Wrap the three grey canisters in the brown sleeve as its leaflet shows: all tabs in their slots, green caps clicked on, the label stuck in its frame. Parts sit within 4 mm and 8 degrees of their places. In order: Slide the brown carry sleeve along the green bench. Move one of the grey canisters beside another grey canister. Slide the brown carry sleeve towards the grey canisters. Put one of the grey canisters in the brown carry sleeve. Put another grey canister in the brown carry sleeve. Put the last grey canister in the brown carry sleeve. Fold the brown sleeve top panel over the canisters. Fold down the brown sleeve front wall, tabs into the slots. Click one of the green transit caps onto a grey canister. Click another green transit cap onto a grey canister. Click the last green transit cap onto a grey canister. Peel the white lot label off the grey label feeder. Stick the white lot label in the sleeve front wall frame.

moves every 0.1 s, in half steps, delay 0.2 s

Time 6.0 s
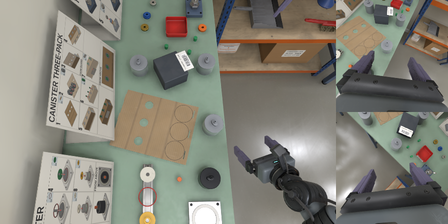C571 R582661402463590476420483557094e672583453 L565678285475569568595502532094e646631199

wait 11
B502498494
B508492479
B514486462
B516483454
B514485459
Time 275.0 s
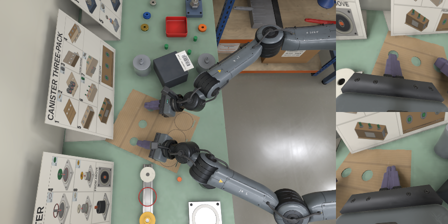C571 R480732335415552511512500599000e594684383 L474729294421556524529500596000e595693238

hold
R497506503
hold
hold
R495508503
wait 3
R496510505
hold
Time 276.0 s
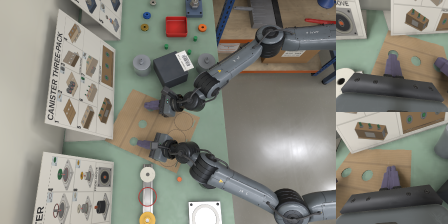C571 R480732335415552511513500599000e594684383 L474729295421556524529500596000e595693238

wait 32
R495510503
hold
hold
hold
hold
R493510505
hold
hold
hold
hold
hold
hold
hold
hold
hold
R492510503
hold
hold
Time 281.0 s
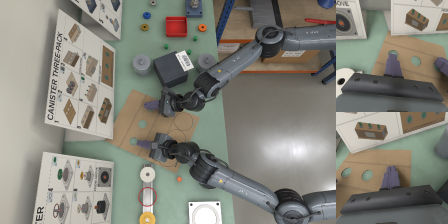C571 R479732335415552511513500599000e594684382 L475729295421556524529500596000e595693238

hold
hold
hold
hold
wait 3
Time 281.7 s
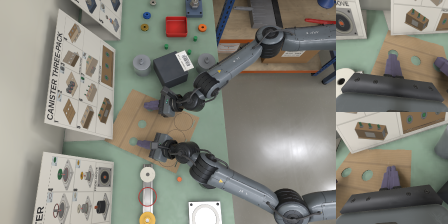C571 R479732335415552511513500599000e594684382 L474729295421556524529500596000e595693238

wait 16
R493510505
hold
hold
hold
hold
hold
hold
hold
hold
hold
hold
hold
hold
hold
hold
hold
R493510505
hold
hold
hold
hold
hold
hold
hold
R493510505
hold
hold
hold
hold
R492510503
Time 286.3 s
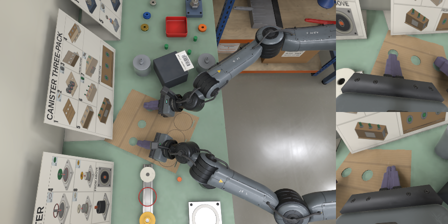C571 R479732335415552511512500599000e594684382 L475729295421556524529500596000e595693238

hold
hold
hold
hold
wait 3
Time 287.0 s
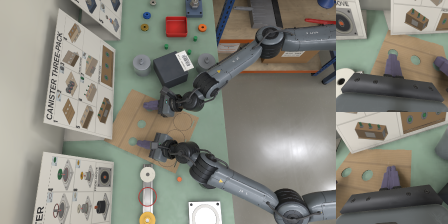C571 R479732335415552511513500599000e594684382 L474729295421556524529500596000e595693238

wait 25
R493510505
hold
hold
hold
hold
hold
hold
hold
hold
R493510505
hold
hold
hold
hold
R493510505
hold
hold
hold
hold
hold
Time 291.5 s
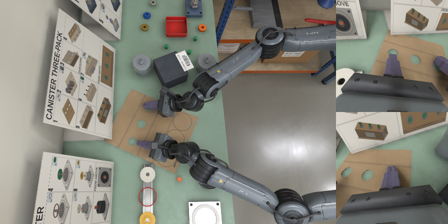C571 R478732335415552511512500599000e594683381 L474729295421556524529500596000e595693238

hold
hold
hold
hold
hold
hold
R493510505
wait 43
R493510505
hold
hold
hold
hold
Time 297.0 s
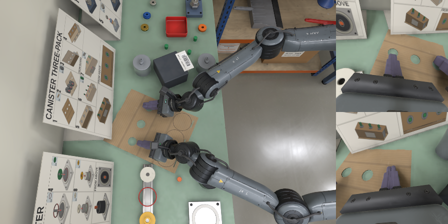C571 R478732335415552511512500599000e594683381 L475729295421556524529500596000e595693238

hold
R493510505
R492512503
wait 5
R493512502
hold
hold
R492514503
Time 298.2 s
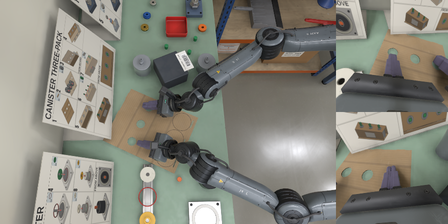C571 R478732335415552511513500599000e594683381 L475729295421556524529500596000e595693238

hold
R490514502
hold
hold
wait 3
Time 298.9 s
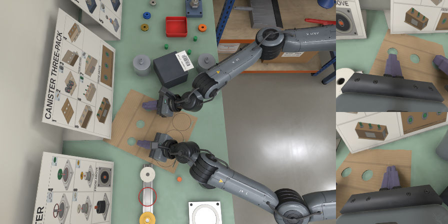C571 R477732335415552511513500599000e594683380 L475729295421556524529500596000e595693238

R492514501
hold
hold
hold
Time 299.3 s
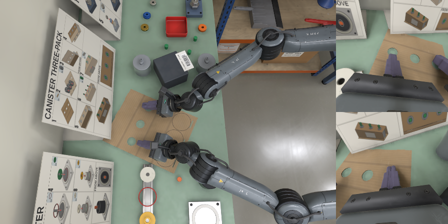C571 R477732335415552511513500599000e594683380 L475729295421556524529500596000e595693238

R493516502
hold
R492516501
hold
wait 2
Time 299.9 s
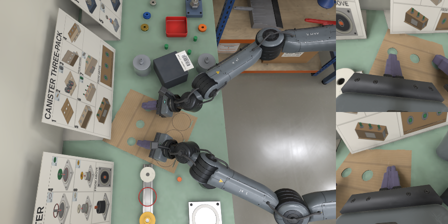C571 R477732335415552511513500599000e594683380 L475729295421556524529500596000e595693238

hold
hold
R492518501
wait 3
R492518501
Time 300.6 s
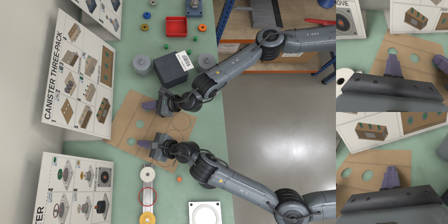C571 R477732335415552511513500599000e594683379 L475729295421556524529500596000e595693238

hold
hold
hold
hold
R492520501
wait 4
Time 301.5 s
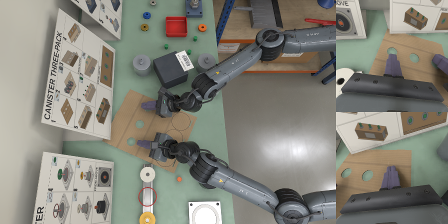C571 R477732335415552511513500599000e594683379 L475729295421556524529500596000e595693238

hold
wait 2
R492520501
hold
hold
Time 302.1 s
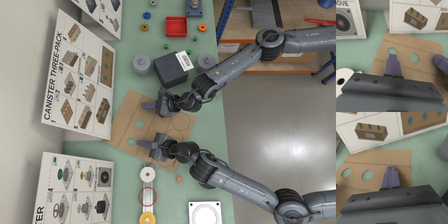C571 R476732335415552511513500599000e594683379 L474729295421556524529500596000e595693238

R492520501
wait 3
R492520501
hold
R489520501
hold
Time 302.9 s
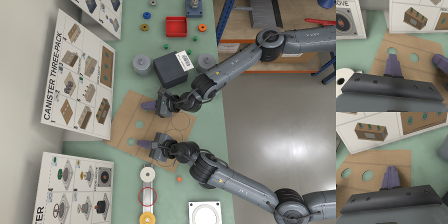C571 R476732335415552511513500599000e594683378 L475729295421556524529500596000e595693238

hold
hold
hold
R489520501
hold
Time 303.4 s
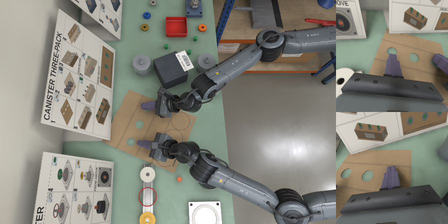C571 R476732334415552511513500599000e594683378 L475729295421556524529500596000e595693238

hold
hold
R489520501
hold
R487520502
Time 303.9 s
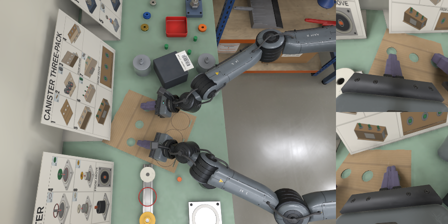C571 R476732334415552511513500599000e594683377 L475729295421556524529500596000e595693238

hold
hold
R487520502
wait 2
R487520502
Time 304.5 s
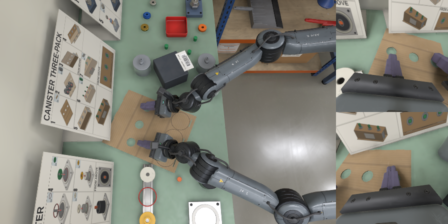C571 R476732334415552511513500599000e594683377 L475729295421556524529500596000e595693238

hold
R487520502
hold
R486520504
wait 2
R486520504
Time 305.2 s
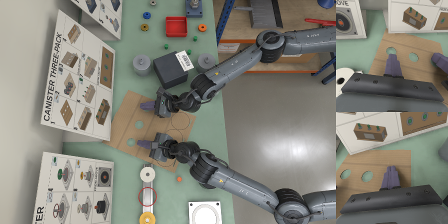C571 R475732334415552511513500599000e594683376 L475729295421556524529500596000e595693238

hold
hold
hold
hold
hold
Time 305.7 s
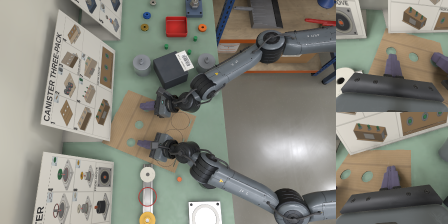C571 R475732334415552511513500599000e594683376 L475729295421556524529500596000e595693238

hold
hold
hold
hold
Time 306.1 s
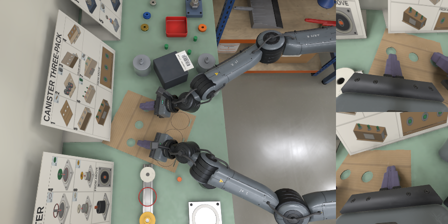C571 R475732334415552511513500599000e594683376 L475729295421556524529500596000e595693238

hold
hold
R489520504
hold
hold
hold
R489520504
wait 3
R489520504
hold
hold
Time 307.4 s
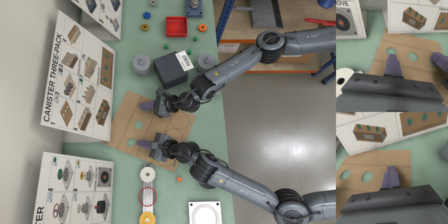C571 R475732334415552511513500599000e594683376 L475729295421556524529500596000e595693238

R487520502
hold
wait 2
R487520502
hold
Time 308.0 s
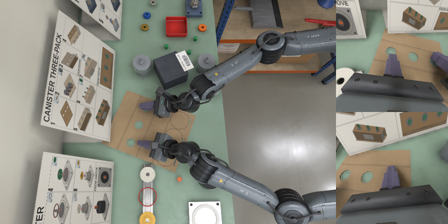C571 R474732334415552511513500599000e594683375 L475729295421556524529500596000e595693238

hold
R487520502
hold
R487520502
hold
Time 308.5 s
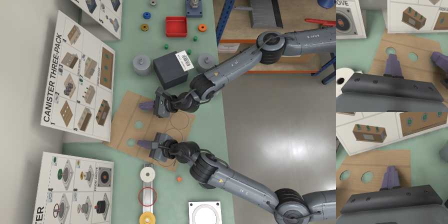C571 R474732334415552511513500599000e594683375 L475729295421556524529500596000e595693238

R486520501
hold
hold
hold
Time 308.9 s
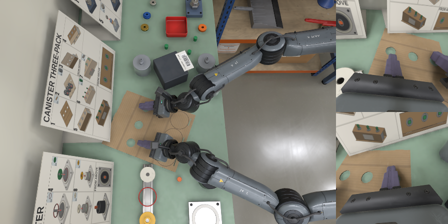C571 R474732334415552511513500599000e594682374 L475729295421556524529500596000e595693238

R486520501
hold
hold
R486520501
hold
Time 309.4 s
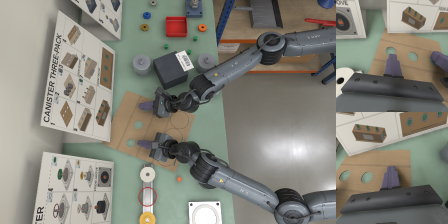C571 R474732334416552511513500599000e594682374 L475729295421556524529500596000e595693238

hold
R486520501
hold
R484520500
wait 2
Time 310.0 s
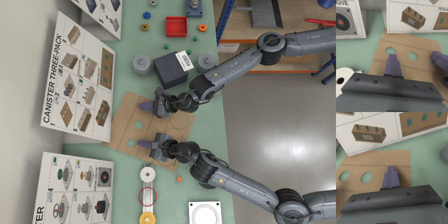C571 R474732334416552511513500599000e594682374 L475729295421556524529500596000e595693238

hold
R486520501
hold
R486520501
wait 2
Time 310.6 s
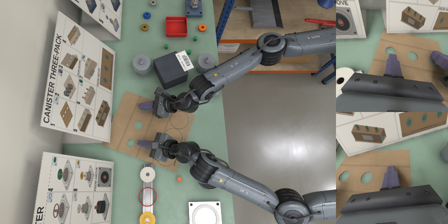C571 R473732334416552511513500599000e594682373 L475729295421556524529500596000e595693238

R486520501
hold
hold
hold
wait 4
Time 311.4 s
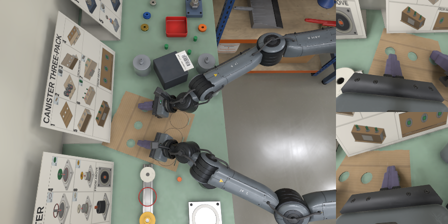C571 R473732334416552511513500599000e594682373 L475729295421556524529500596000e595693238

R487520502
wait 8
R487520502
hold
hold
R486520501
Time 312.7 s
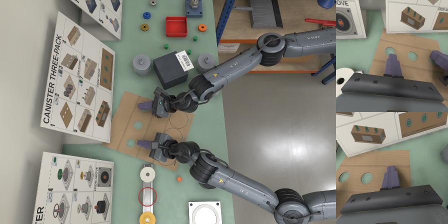C571 R473732334415552511513500599000e594682373 L475729295421556524529500596000e595693238

hold
hold
hold
R486520501
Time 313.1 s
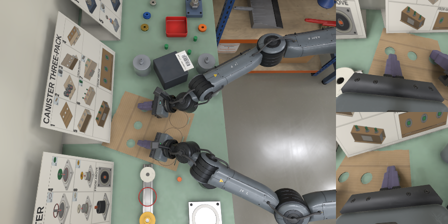C571 R473732334416552511513500599000e594682372 L475729295421556524529500596000e595693238

hold
hold
R486520501
hold
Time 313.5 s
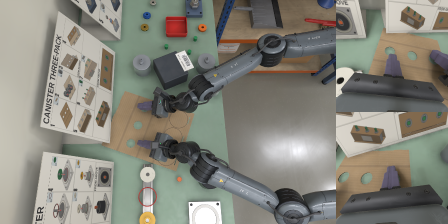C571 R473732334416552511513500599000e594682372 L475729295421556524529500596000e595693238

R484520500
hold
hold
hold
R484520500
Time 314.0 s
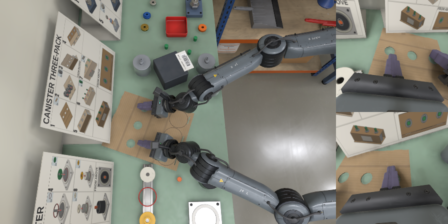C571 R472732334416552511513500599000e594682371 L475729295421556524529500596000e595693238

hold
hold
R484520500
hold
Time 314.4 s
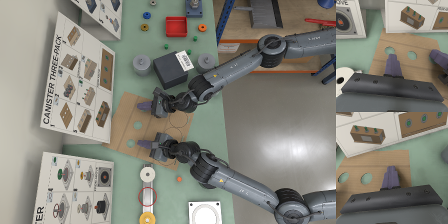C571 R472732334416553511513500599000e594682371 L475729295421556524529500596000e595693238

R484520500
hold
R484520500
hold
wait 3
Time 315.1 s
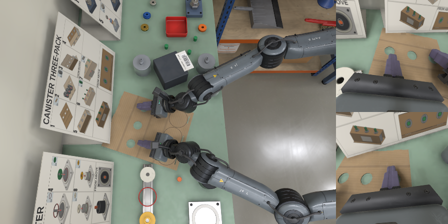C571 R472732334416553511513500599000e594682370 L475729295421556524529500596000e595693238

hold
hold
R486520501
hold
